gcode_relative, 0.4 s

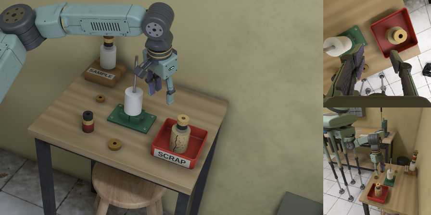R 744 -186 194, 19 -4 -98, -19 -98 0, 51. Camera -56 -686 920, 66 41 -64, 59 -80 10

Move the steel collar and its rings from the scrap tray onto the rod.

G91 G1 X20.9 Y-57.7 Z-26.0 A1.9 B9.7 C0.1 S51.3
